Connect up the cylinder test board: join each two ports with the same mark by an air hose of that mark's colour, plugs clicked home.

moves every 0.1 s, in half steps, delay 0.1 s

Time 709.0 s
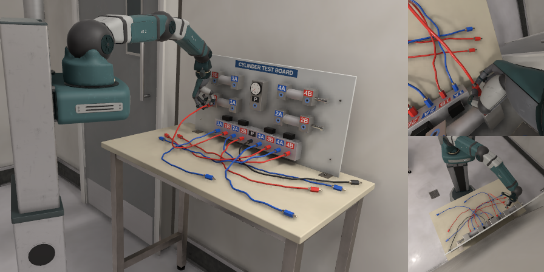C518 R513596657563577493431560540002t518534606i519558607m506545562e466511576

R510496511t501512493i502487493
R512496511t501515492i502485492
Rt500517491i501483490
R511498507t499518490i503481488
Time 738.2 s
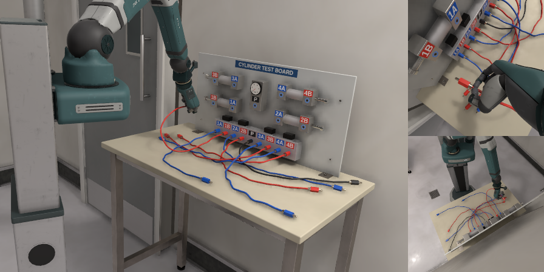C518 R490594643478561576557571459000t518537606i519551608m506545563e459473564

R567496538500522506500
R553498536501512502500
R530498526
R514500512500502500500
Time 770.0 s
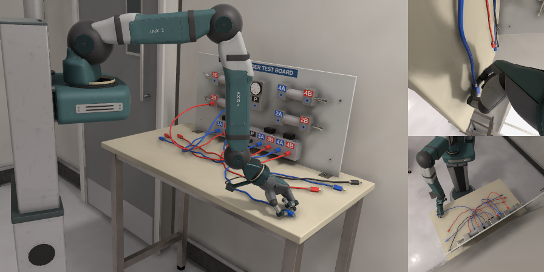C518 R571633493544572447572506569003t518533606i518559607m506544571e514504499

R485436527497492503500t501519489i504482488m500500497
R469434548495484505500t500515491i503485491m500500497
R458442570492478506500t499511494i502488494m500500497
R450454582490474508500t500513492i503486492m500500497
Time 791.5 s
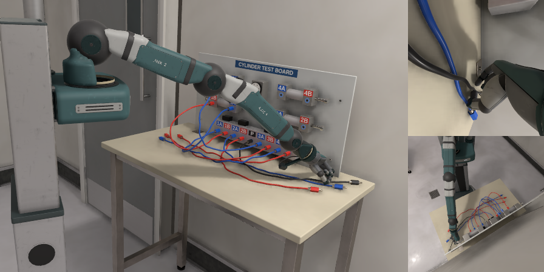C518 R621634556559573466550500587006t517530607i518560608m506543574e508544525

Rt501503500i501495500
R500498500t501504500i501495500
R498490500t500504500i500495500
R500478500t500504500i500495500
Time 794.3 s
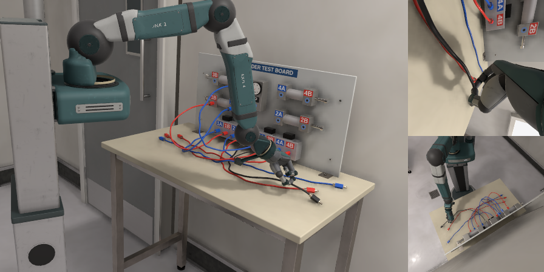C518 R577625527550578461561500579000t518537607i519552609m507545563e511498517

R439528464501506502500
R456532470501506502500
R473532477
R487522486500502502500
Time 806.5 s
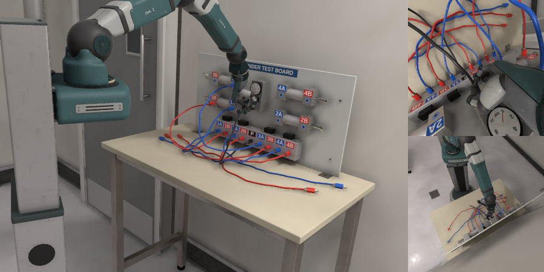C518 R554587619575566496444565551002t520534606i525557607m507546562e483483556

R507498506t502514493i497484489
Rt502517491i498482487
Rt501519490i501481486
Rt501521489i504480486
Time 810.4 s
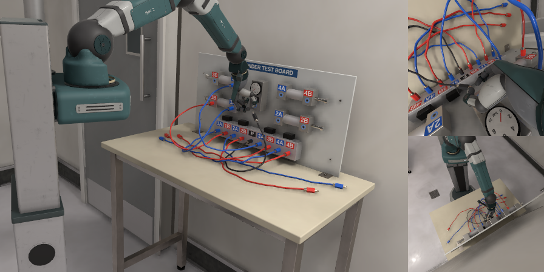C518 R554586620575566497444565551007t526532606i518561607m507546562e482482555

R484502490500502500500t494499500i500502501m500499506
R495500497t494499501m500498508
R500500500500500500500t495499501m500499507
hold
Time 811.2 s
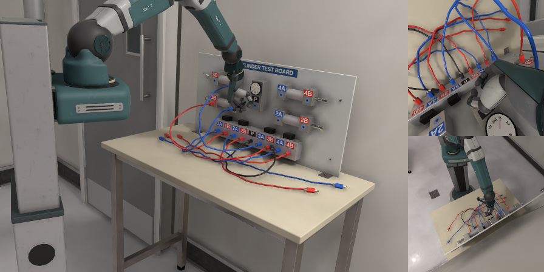C518 R550586617575566497444565552004t518533606i518561608m507543574e480479554

Ri501495500
Rt500501500i501495500
Rt500502500i500495500
Rt500503500
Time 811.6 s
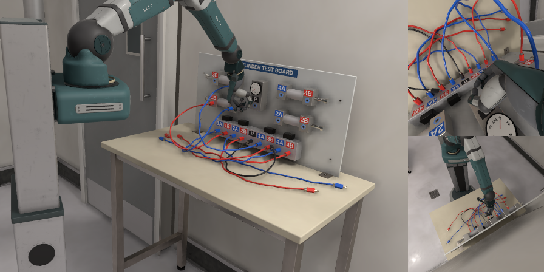C518 R550586617575566497444565552000t518537606i519554608m507543574e480479554

Rt500503500
R504498501t500504500
R509496504t500504500
R511498507t501502499i501497498
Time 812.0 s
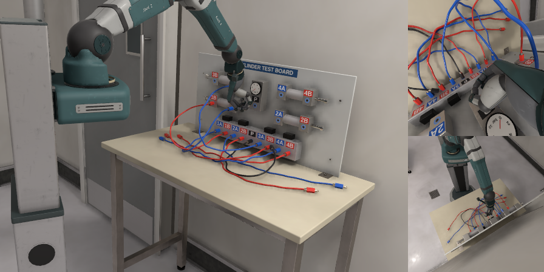C518 R550586617575566497444565552000t518539607i519552608m507543574e481479554

R510498509m500500497
R510498511
R508500510m500500497
R508500508t500502499m500500497
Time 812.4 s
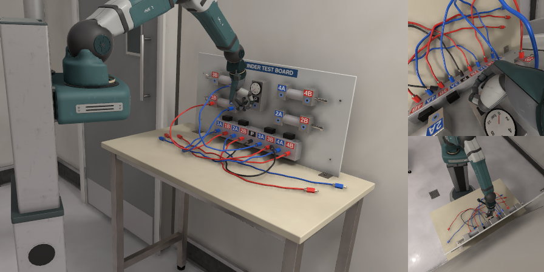C518 R552586619575566497444565551000t518540607i520551608m507543572e481481555

R508500508m500500497
R508500508
R508500508
hold
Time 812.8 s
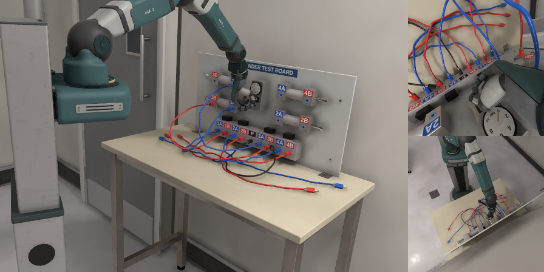C518 R554586621575566497444565551000t518540606i520551608m507543569e482483556

R500500500i500498499
R488500489
R479500478t500501499
R481498479
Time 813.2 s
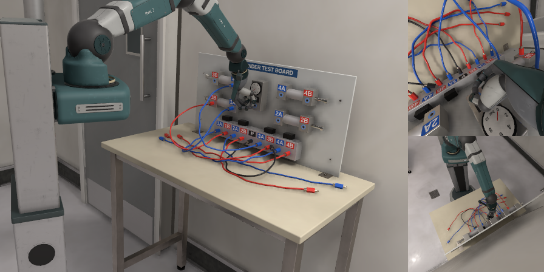C518 R554586621575566497444565552000t518540606i519551608m507543569e482483556

R491498487
R497500495i500499499
hold
hold
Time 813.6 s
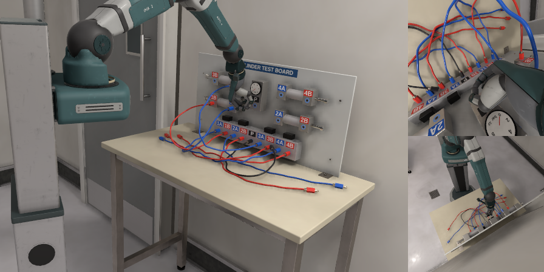C518 R551586618575566497444565552000t518539606i519551608m507543569e481479555

R487500480500502500500
R475500459502506500500t500498500i500502500m500500501
R473500446505514503500t500493500i499509500m500500502
R477502443507524504500t500490500i499513500m499500505
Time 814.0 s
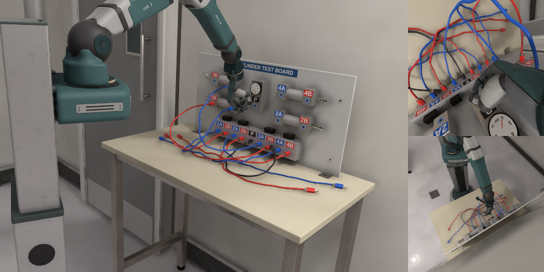C518 R549586614575566496445565553000t518539606i519552608m507543569e480476553

R490506456511532507500t500491501i498512500
R504506470513534507500t500495500i499507500m500500502
R509504480513534505500t500498500m500500501
R511504482513534505500m500500501
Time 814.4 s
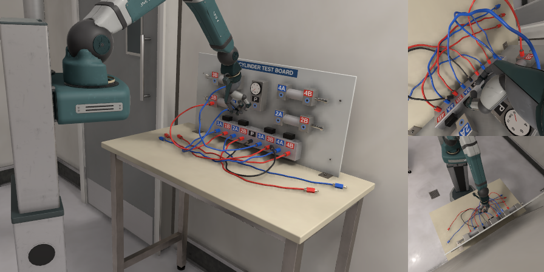C518 R546587604570570486455558568010t518529607i518565608m506543573e479471549

R510504484515534508500
R511506482515536508500
R513504483515534506500
R513504483515534506500
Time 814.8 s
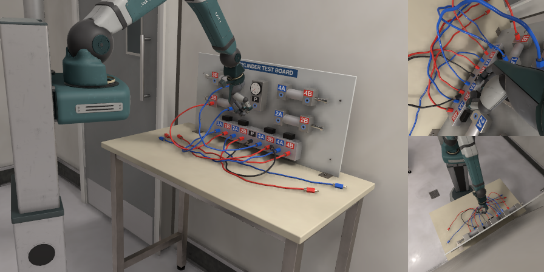C518 R548588600562575476472549583010t518529606i518566608m506543574e481471547

R512504485515534506500
R511504482515534508500
R511504482515534508500
R511504482515534506500
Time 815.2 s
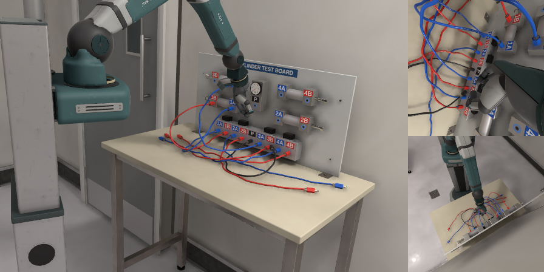C518 R550589596551581471492539592011t518529606i518566608m506543574e482471545

R511504482515532506500
R513504483515532506500
R513504483517534506500
R511504480517534506500
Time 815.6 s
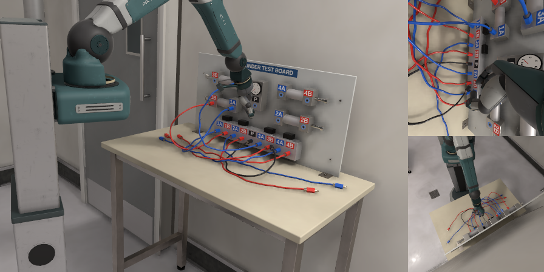C518 R552590593540586469513528595011t518529606i518566608m506543574e484471543

R511504480517532506500
R511504482517532506500
R513506483517532506500
R514508485517532506500
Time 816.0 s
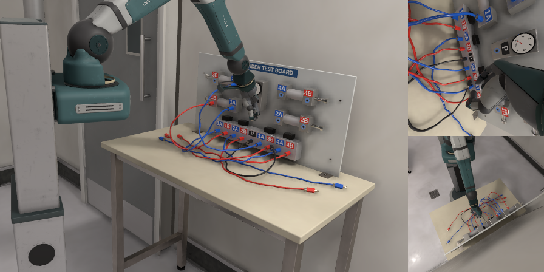C518 R554591589528592472535518592011t518529606i518566608m506543574e486471541

R515510489519532507500
R514510493519532507500
R516512496519532507500
R517514498519532507500
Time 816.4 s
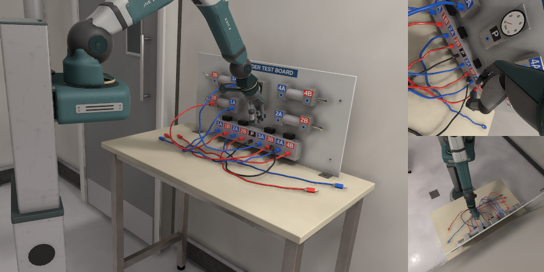C518 R556593587517596479555509583011t518529606i518566608m506543574e488472540

R517514498519530507500
R516514500521530505500
R516516500521530505500
R516516500521530507500
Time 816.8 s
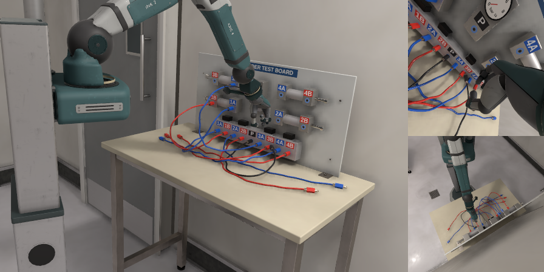C518 R559596587508599490573501569011t518529606i518566608m506543574e491475539

R516516500521530507500
R516516500521530507500
R516514500523530508500
R515516498523530506500
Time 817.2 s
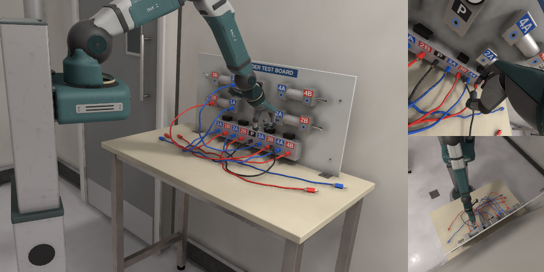C518 R563600588502600504586496551011t518529606i518566608m506543574e493479539

R517516498523530506500
R517516498523528508500
R515518500523528508500
R515516500523528506500
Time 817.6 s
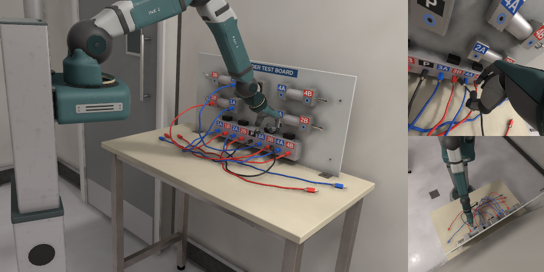C518 R566603589499598520595494530011t518529606i518566608m506543574e496483539

R515518500523528506500
R515516500521526505500
R511514499517520506500
R509508498514516503500
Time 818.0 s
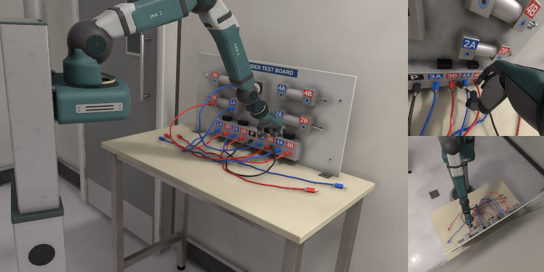C518 R569607590500593537599496510011t518529606i518566608m506543574e498487539

R505504497508510502500
R502502499504504501500
hold
hold
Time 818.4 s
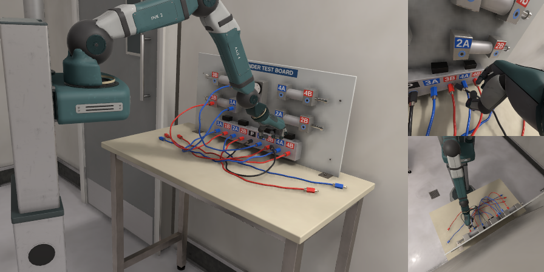C518 R570608590501590543600498502011t518529606i518566608m506543574e499489539

R507516506498500501500
R515534512t500503499i500497499m500500499
R521542516497500503500t500501500i499500500m500501500
R519542513t500504499i500496499m500500499
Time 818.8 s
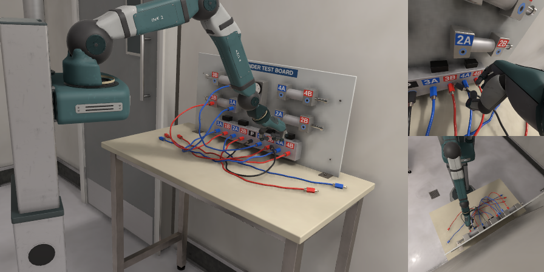C518 R571610590500591542600499502010t518529606i518566608m506543574e500493540

R514538510500500502500t500508497i501493497m500500497
R509534506t501510496i502491495
R503526503t500498501i500502501m500500502
R500518500i499505503m500500502
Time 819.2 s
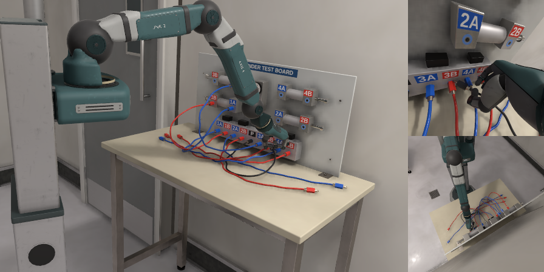C518 R575619593498591541600501502000t518537604i519559605m506543571e502501541

R500508498m500500502
Rm500500501
hold
R500500500
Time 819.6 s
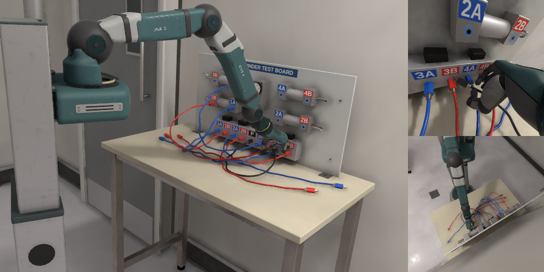C518 R575622593499591542600501502007t518532606i518564608m506543573e502504542

Rt500504500i500496500
R500502500
Ri501495500
Rt500502500i501495500
R500500500i501495500
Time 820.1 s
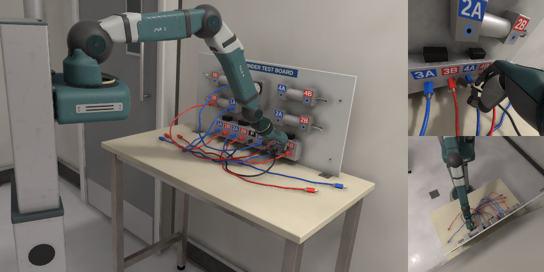C518 R575622593499591542600501502002t518535606i518560608m506543574e502504542

Rt500501501i500495500
Rt500497501i500495500
Rt500496500i500495499
Ri501495499
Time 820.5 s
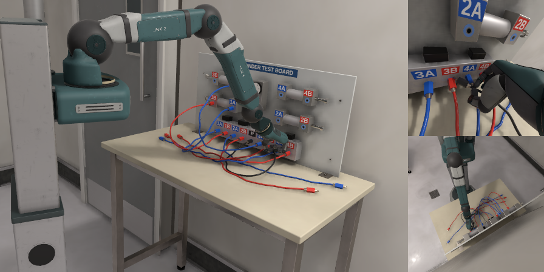C518 R575622593499591542600501502000t518535607i519554608m506543574e502504542

R500494500i501495499
R499486498i501496499
R495478495t501510496i502493495m500500499
R495476495t502520490i503485488m500500497
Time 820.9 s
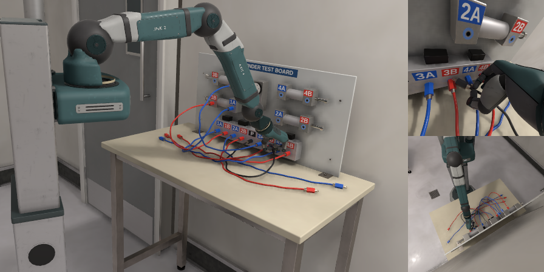C518 R575621593499591542600501502000t518531606i520550608m506543574e502503541

R497484497t503526484i505480482
R499494498t503525484m500500497
Rt503525484i505479482m500500497
Rm500500497
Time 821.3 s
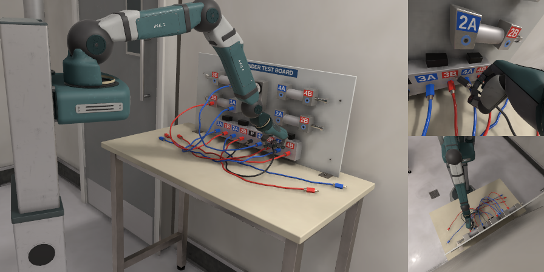C518 R574618592499591541600500502000t518535606i520550607m506543571e502499541

Rt503525483i505478481m500500497
Ri506478480m500500497
Rt504525482m500500497
Rm500500497
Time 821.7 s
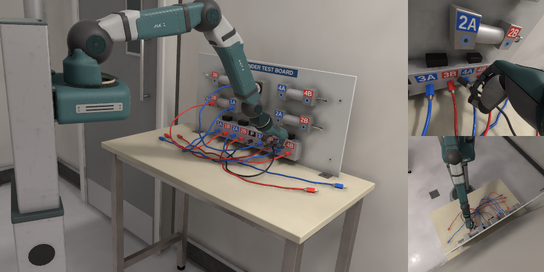C518 R574618592499591541600501502000t518536607i519550608m506543567e502499541

R491490494m500500497
R482476483500502502500m500501498
R468462479504508507500
R458450485509514513500m500501499
